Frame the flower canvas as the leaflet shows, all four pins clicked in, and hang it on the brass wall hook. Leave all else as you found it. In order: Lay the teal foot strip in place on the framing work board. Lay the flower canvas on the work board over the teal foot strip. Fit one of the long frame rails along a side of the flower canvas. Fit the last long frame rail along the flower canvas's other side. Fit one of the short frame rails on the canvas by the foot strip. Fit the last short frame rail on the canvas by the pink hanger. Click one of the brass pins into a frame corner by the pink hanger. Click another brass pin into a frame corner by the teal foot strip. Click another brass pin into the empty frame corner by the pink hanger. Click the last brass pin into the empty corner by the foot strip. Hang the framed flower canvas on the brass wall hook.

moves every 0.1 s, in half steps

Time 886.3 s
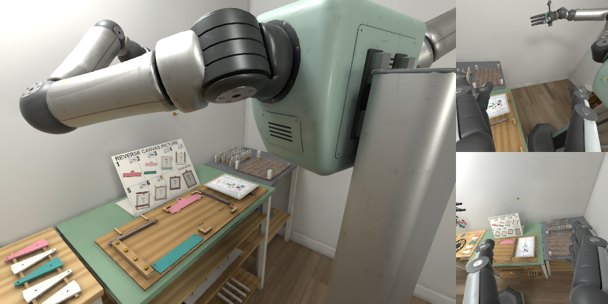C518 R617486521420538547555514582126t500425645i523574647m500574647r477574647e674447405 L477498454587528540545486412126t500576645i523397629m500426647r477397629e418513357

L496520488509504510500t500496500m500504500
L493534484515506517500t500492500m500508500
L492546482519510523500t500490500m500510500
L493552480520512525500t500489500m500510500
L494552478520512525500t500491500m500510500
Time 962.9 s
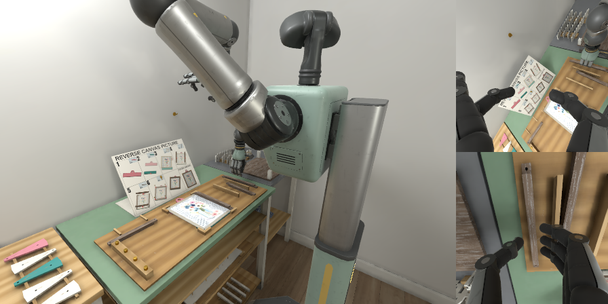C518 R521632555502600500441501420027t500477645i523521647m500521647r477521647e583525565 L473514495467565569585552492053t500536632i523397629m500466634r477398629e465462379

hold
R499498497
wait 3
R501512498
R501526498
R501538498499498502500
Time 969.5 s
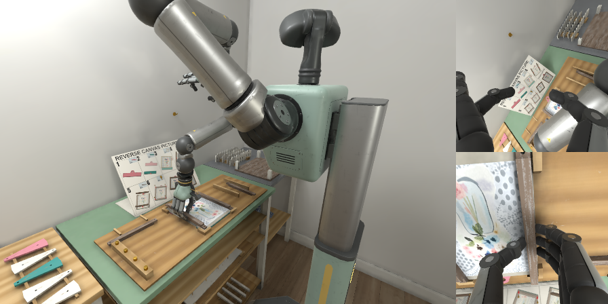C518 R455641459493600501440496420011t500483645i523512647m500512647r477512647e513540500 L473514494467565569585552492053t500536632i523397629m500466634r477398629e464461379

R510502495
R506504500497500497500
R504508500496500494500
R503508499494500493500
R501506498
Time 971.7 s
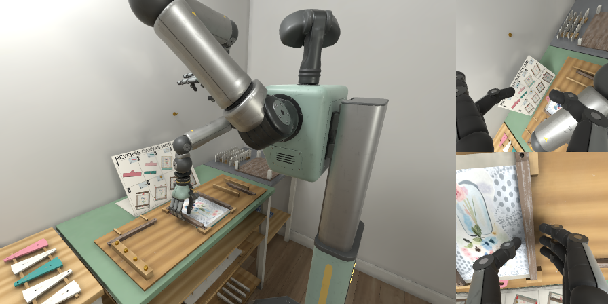C518 R454639459498600497440497420030t500472645i523521647m500521647r477521647e512540497 L473514494467565569585552492053t500536632i523397629m500466634r477398629e464461379

R501454498503500497500t500505500
R503462499504500495500
R504474501
R504486501
hold
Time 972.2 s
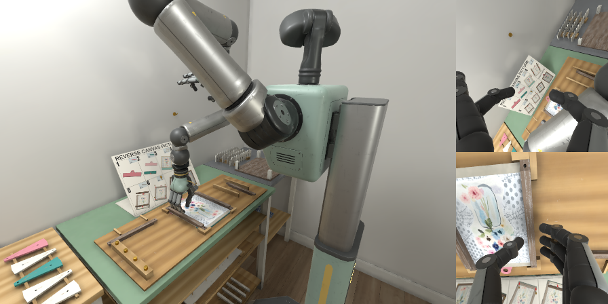C518 R454631458501600500440500420026t500477645i523521647m500521647r477521647e511534495 L473514494467564569585552492053t500536632i523397629m500466634r477398629e464461379

hold
hold
hold
hold
R506500502
hold
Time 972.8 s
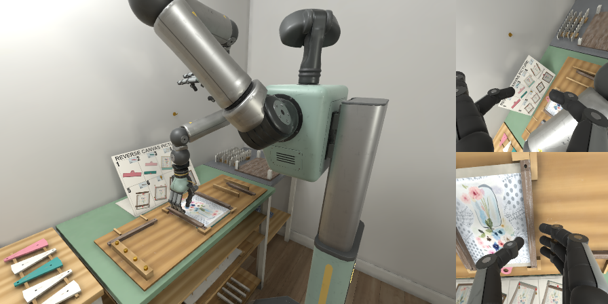C518 R454631459501600500440501420026t500477645i523521647m500521647r477521647e511534496 L473514494467565569585552492053t500536632i523397629m500466634r477398629e464461379

hold
hold
hold
R516496513t500499500i500501500m500501500r500501500e505492521
R535498526e507480543
R554500543500502500500
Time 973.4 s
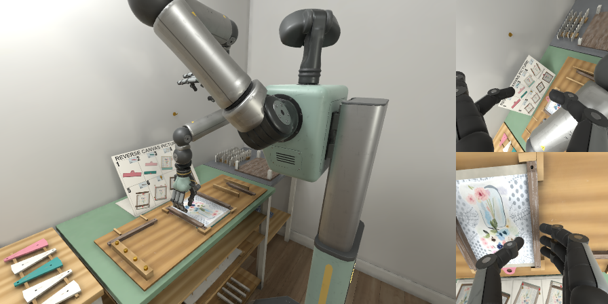C518 R457631461501600500440501420027t500477645i523521647m500521647r477521647e512532501 L473514494467564569585552492053t500536632i523397629m500466634r477398629e464461379

R569498553
R579498561500502500500e532476588
R583500563500504500500e536470583
R585498563
R585498563
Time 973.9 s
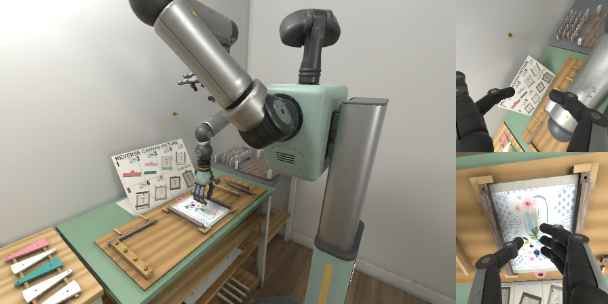C518 R478631477500600500438500422027t500476645i523522647m500522647r477522647e522527525 L473514494467565569585552492053t500536632i523397629m500466634r477398629e464461379

R586500566499502497500
R588500567499504497500
R584500565e565492569 Le499502502
R586500566500502500500e569488566
R585498563500502500500
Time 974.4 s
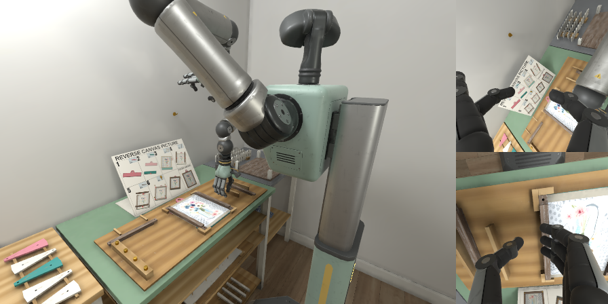C518 R501631495501600500436500423027t500476645i523522647m500522647r477522647e541525546 L473514494467565569585552492053t500536632i523397629m500466634r477398629e464461379

R583498563500502500500
R582500564501502498500e591506557
R582500564501504498500e597506553
R578500559e591496542
R571500554
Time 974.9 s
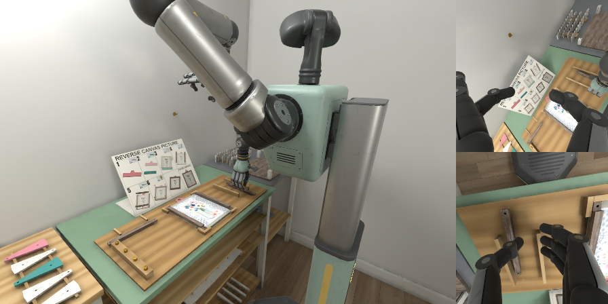C518 R523631513501600500434500425027t500476645i523522647m500522647r477522647e566525560 L473514495467565569585552492053t500536632i523397629m500466634r477398629e464461379

R557500542
R540500529500502500500
R520498514
hold
hold
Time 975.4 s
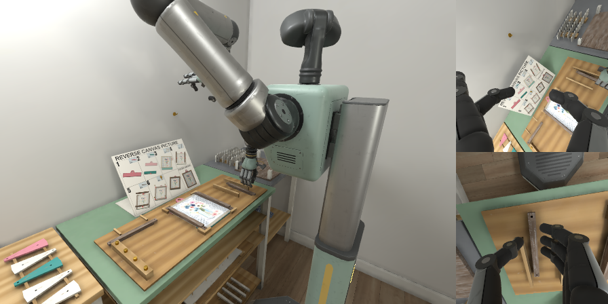C518 R532632520501600499433500425027t500476645i523522647m500522647r477522647e578525564 L474514495467565569585552492053t500536632i523397629m500466634r477398629e464461379

hold
hold
hold
hold
R499498497
hold
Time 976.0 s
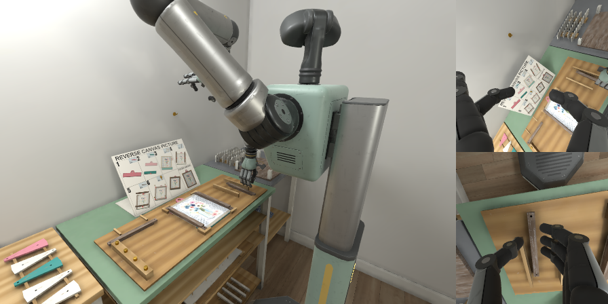C518 R532632520501600500433500425027t500476645i523522647m500522647r477522647e578525564 L473514495467565569585552492053t500536632i523397629m500466634r477398629e464461379

hold
hold
R501514498
R500528500
R500540500
R498542499
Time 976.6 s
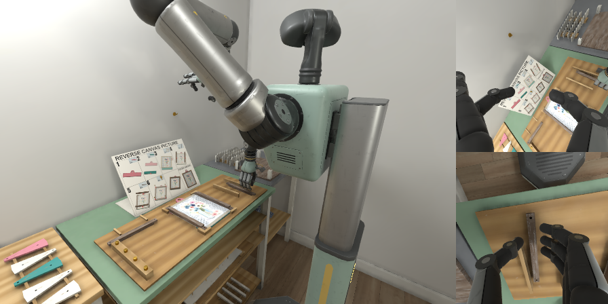C518 R532637520501600500433500425027t500476645i523522647m500522647r477522647e577528564 L473514495467565569585552492053t500536632i523397629m500466634r477398629e464461379

R499536497
R501526498502498501500
R501520498
R503516499
R503508499
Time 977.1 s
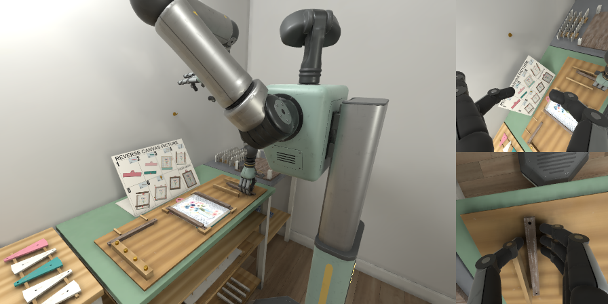C518 R532645520501600500434501425027t500476645i523522647m500522647r477522647e575533563 L473514495467565569585552492053t500536632i523397629m500466634r477398629e464461379

hold
hold
Rt500504500i500496500m500496500r500496500
Rt500506500i500495500m500495500r500494500
Ri500495500m500495500
Rt500506500i500495500m500495500r500494500
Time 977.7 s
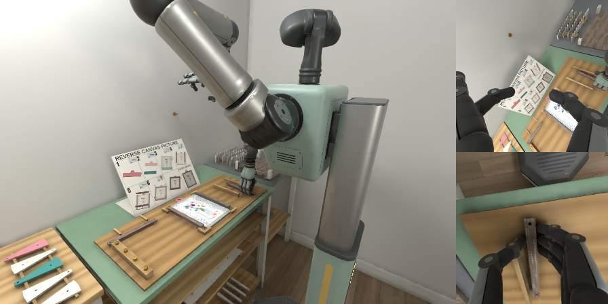C518 R532645520501600500434501425018t500481645i523517647m500517647r477517647e575533563 L473514495467565569585552492053t500536632i523397629m500466634r477398629e464461379

Rt500505500i500495500m500495500r500494500
Rt500505500i500495500m500495500r500494500
Rt500501499i500499499m500499499r500498499
Rt500510496i500495498m500495498r500494498
Rt500519491i500491496m500491496r500490495
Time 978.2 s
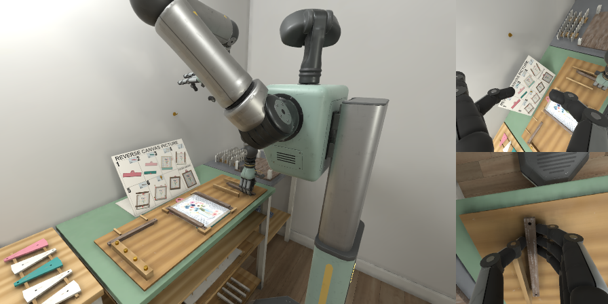C518 R532645520501600500434501425013t500484645i523514647m500514647r477514647e575533563 L473514495467565569585552492053t500536632i523397629m500466634r477398629e464461379

Rt500525487i500488495m500487495r500487494
Ri500487495
Rr500487495
Rt500522489
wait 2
R501480498e497484501
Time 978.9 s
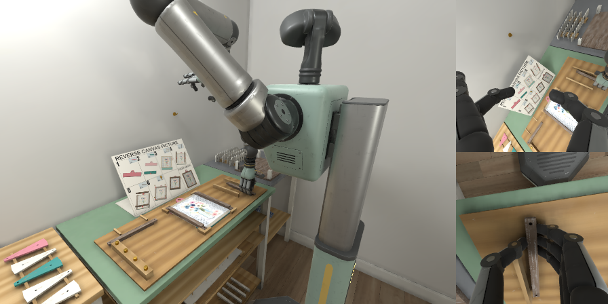C518 R532645520501600500434501425011t500485644i523514646m500514646r477514647e575533563 L473514495467565569585552492053t500536632i523397629m500466634r477398629e464461379

R501458498e503472503
R498438493500496500500e503464503
R494430487500490500500e497458503
R489454479500478500500
R482482469500468500500
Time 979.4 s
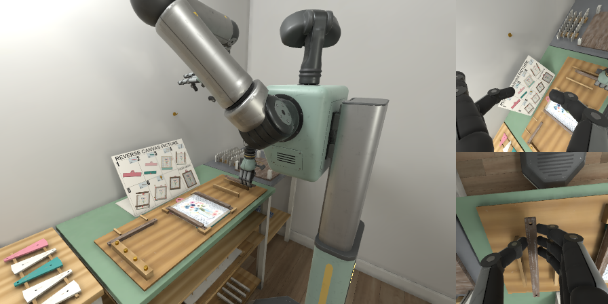C518 R530632517500600500441500419011t500485644i523514646m500514646r477514647e574524563 L474514495467565569585552492053t500536632i523397629m500466634r477398629e465461379

R480498464501464498500
R478500463500464500500
R480500464500464500500
R482498463500464500500
R480498462500464500500e452496481
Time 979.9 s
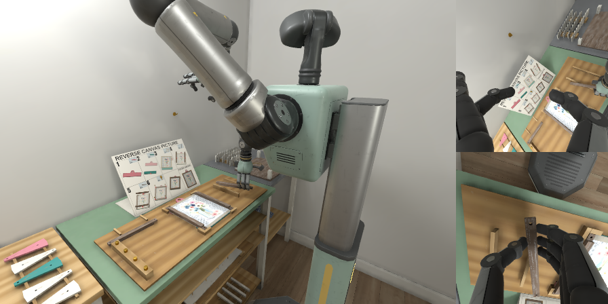C518 R524631508501600500472501404011t500485644i523514646m500514646r477514647e562525559 L473514495467565569585552492053t500536632i523397629m500466634r477398629e465461379

R480500464500464500500e455494478
R480498464500464500500
R480498464498464499500
R480498464499464502500
R482500465499464502500
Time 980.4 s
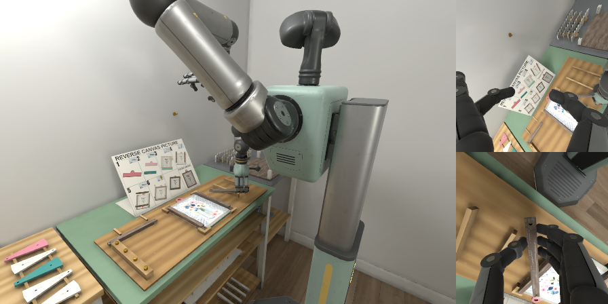C518 R518632498501600500506500400011t500485644i523514646m500514646r477514647e550524553 L473514494467565569585552492053t500536632i523397629m500466634r477398629e465462379

R482498465500464500500
R482498465500464500500
R482500465500464500500
R480500464500464500500
R480498464500464500500e464494471
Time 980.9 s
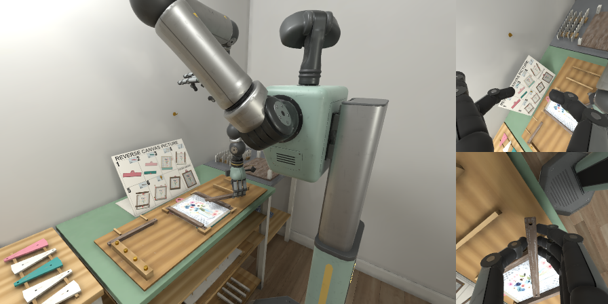C518 R512632489501600500539500408011t500485644i523514646m500514646r477514647e540525545 L473514494467565569585552492053t500536632i523397629m500466634r477398629e465462379

R482498465499464502500e467492470
R480500464499464502500
R482502465502464501500
R480502462509466504500
R480506462514470508500
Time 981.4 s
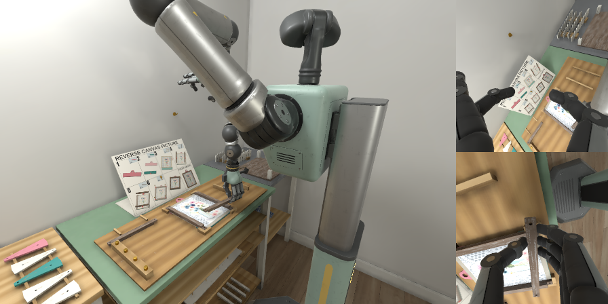C518 R506632479499600503568503427011t500485644i523514646m500514646r477514647e530523535 L473514495467565569585552492053t500536632i523397629m500466634r477398629e465461379

R482508463519474512500
R487510467521480512500
R491508475517486511500
R493504484512490509500
R498502493507496505500
